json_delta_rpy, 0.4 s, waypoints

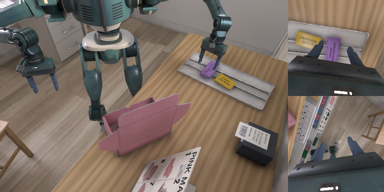R 386 -259 160, 21 1 -98, 2 -100 0, 70. L 266 490 90, 9 -11 -99, -79 -61 0, 75. Base. Camera 1003 36 744, -65 11 -75, 17 99 0

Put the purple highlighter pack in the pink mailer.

{"right": {"position": {"x": 0.7, "y": -0.3, "z": -1.0}}, "left": {"position": {"x": -30.8, "y": 44.3, "z": -3.8}, "rotation": {"roll": 0.3, "pitch": 0.2, "yaw": 0.2}}, "base": {"forward": 0.1, "left": 0.0, "turn_left": 0.0}}
